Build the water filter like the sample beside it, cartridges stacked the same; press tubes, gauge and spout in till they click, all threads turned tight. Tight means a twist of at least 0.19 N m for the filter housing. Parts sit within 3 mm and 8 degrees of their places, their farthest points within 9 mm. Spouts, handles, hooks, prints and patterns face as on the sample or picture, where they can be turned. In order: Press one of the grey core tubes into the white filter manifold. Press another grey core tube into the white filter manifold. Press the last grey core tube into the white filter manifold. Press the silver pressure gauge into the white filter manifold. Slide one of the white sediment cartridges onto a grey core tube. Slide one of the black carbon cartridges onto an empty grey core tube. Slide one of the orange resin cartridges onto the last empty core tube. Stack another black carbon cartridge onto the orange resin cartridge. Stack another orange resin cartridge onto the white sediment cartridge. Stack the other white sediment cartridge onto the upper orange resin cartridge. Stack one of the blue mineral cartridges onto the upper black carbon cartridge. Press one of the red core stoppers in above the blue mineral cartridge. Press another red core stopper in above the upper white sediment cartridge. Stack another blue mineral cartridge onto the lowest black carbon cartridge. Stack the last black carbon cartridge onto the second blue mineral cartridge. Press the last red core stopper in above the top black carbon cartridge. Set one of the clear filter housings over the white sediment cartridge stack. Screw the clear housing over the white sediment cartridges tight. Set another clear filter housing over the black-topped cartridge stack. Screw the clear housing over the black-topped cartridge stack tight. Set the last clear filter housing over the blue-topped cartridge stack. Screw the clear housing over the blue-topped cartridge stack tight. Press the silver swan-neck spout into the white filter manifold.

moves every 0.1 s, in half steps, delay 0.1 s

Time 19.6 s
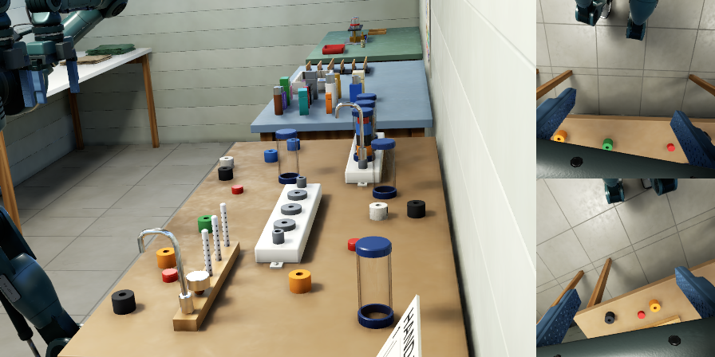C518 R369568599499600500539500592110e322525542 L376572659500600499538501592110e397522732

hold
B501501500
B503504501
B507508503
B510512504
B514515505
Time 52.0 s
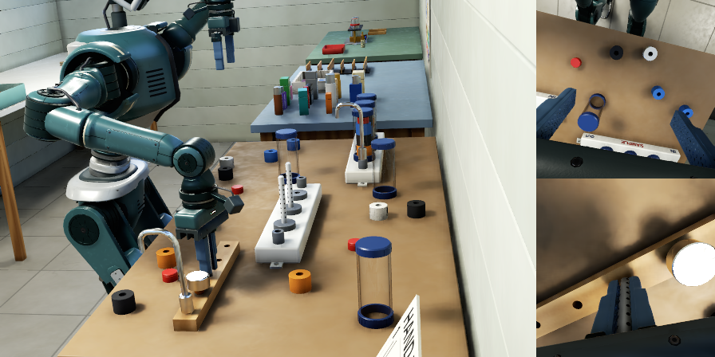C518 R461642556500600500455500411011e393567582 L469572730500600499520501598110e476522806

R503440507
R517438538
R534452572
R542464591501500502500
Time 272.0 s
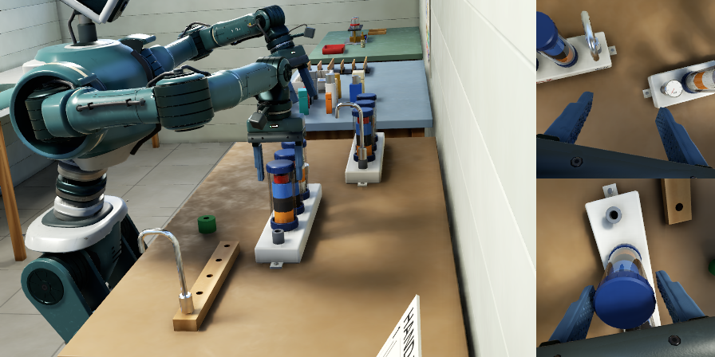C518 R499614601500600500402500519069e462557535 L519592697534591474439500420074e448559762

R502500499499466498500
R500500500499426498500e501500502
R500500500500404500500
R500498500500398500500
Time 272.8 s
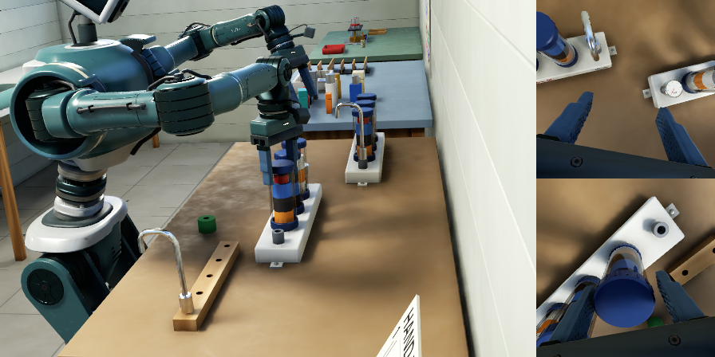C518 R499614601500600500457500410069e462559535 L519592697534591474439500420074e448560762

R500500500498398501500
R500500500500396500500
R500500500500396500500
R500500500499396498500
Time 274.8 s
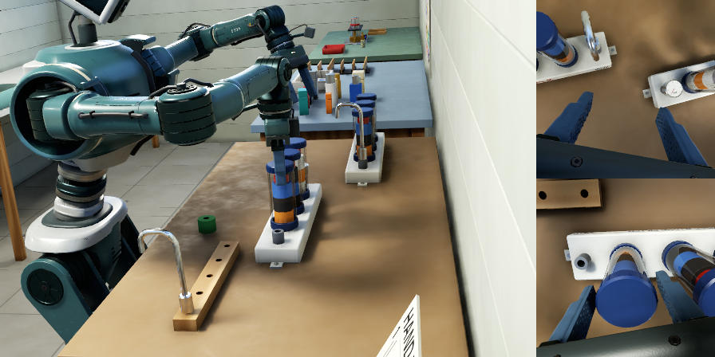C518 R499614601500600500474500596069e463563535 L519592697534591474439500420074e448560762

R500500500499398498500
R500500500499400498500
R500500500500432500500
Re501496502
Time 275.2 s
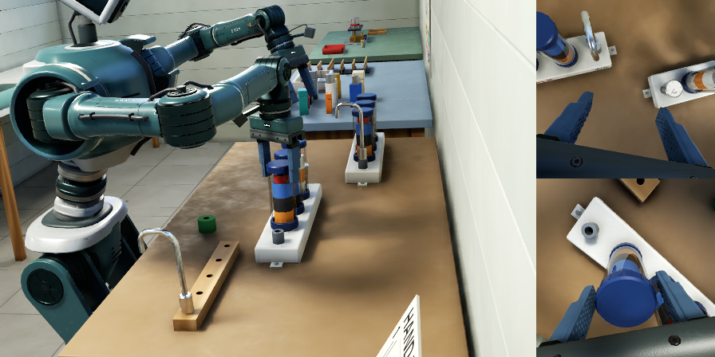C518 R499614601500600500424500565069e463563535 L519592697534591474439500420074e448560762

R500500500500496500500
R500500500500500500481
hold
hold
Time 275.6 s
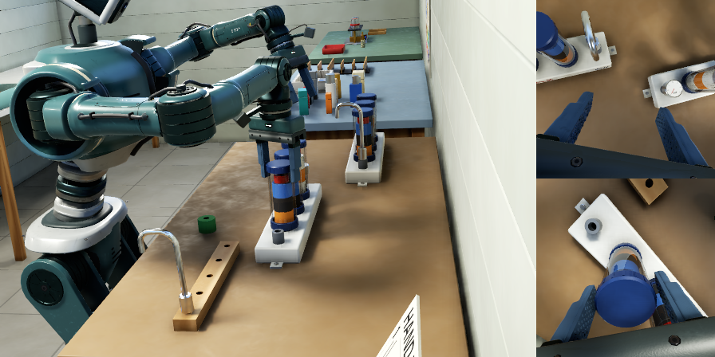C518 R499614601500600500424500565057e463563535 L519592697534591474439500420074e448560762

hold
R500500500500504500500
R500500500500536500500
R500500500500580500492
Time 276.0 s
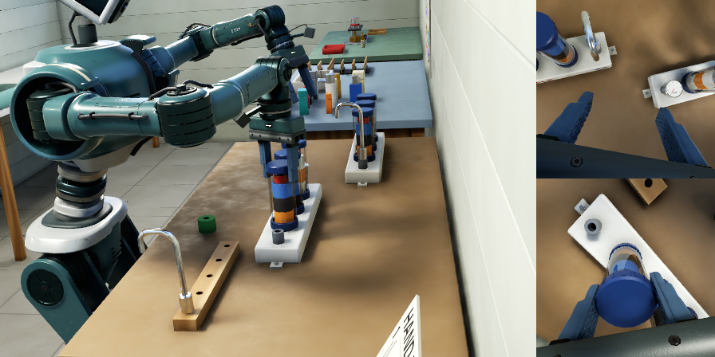C518 R499614601500600500432500573056e463563535 L519592697534591474439500420074e448560762

R500500500500604500500
R500500500500608500500
R500500500501610502500
R499500498501608502500e500494500
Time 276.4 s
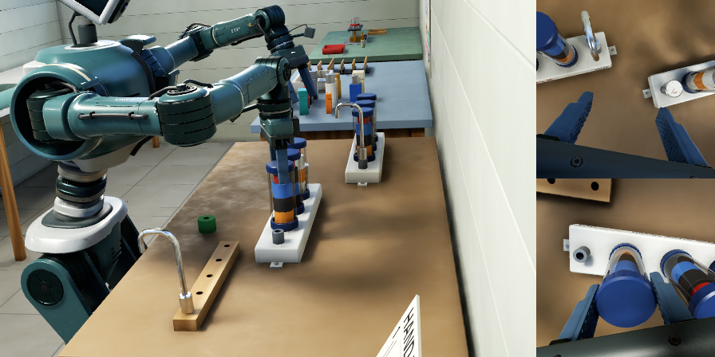C518 R499614601500600500514500599056e463563535 L519592697534591474439500420074e448560762

R501500497503610501500
R501500497503610501500
R501500497503612501500
R501500497502610499500
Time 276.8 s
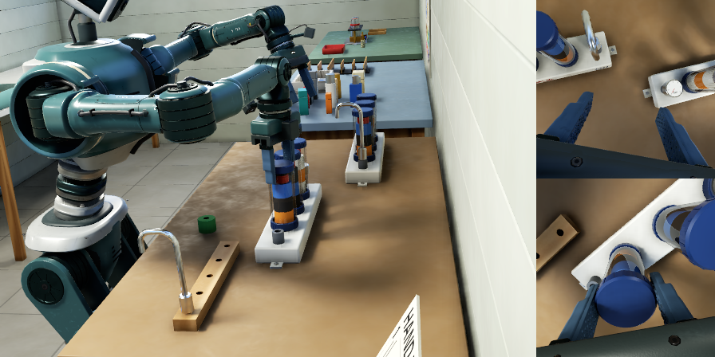C518 R499614601500600499576501565056e463562536 L519592697534591474439500420074e448559762

R501500497502610499500e495490493
R500500496502610499500
R498500496502610499500
R498500496502612499500
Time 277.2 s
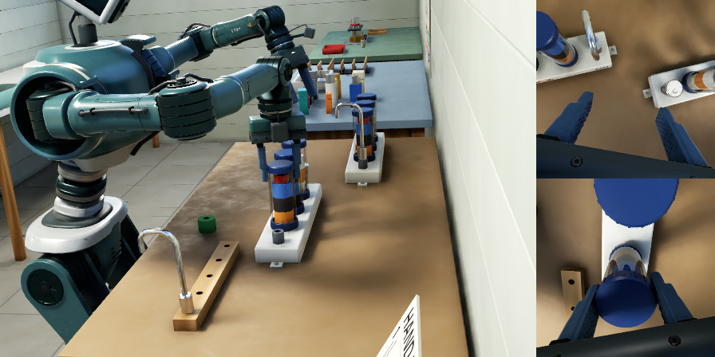C518 R499614601499600499599501488056e463560536 L519592697534591474439500420074e448560762

R498500496502610499500
R498500496502610499500
R498500496502610499500
R497500497500610500500
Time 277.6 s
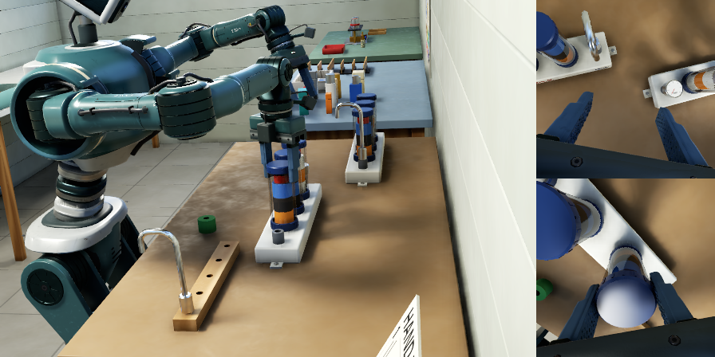C518 R499614601500600500559500419056e463560535 L519592697534591474439500420074e448560762

R497500497500610500500
R497500497500608500500
R497500497502610499500
R497500497502610499500e497488497
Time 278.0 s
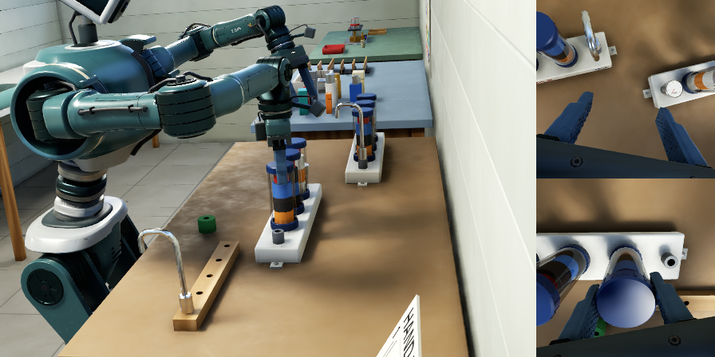C518 R500614601500600499481500402056e463559535 L519592697534591474439500420074e448560762

R495500498503610501500
R496500500503608501500
R496500500503610501500
R496502500502612499500
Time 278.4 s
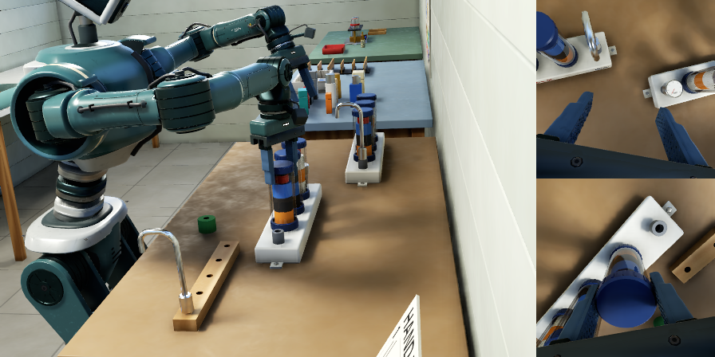C518 R499614601500600499415499447056e463557536 L519592697534591474439500420074e448560762

R498502501502610499500
R498502501504608498500
R498500501504572498500
R498500501502528499500
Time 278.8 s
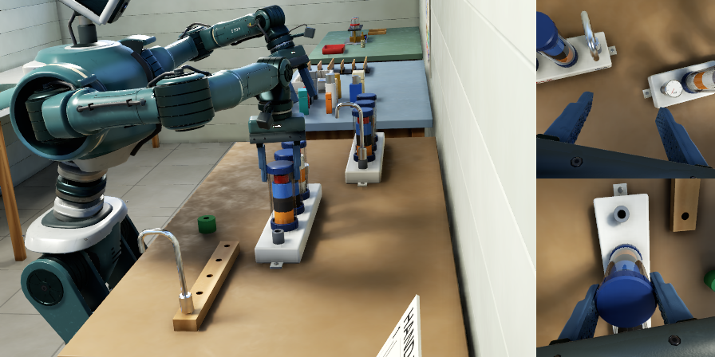C518 R499614601499600500402499517056e462557536 L519592697534591474439500420074e448560762

hold
hold
R500500500501500497512
hold
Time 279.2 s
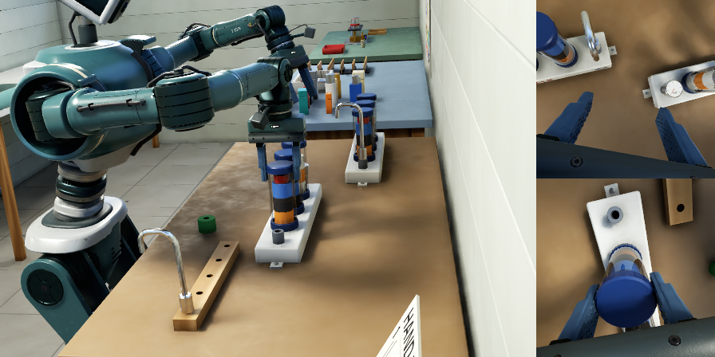C518 R499614601500600500402500518062e462557535 L519592697534591474439500420074e448560762

hold
R500500500500500500500
R500500500500484500500
R500500500500440500500
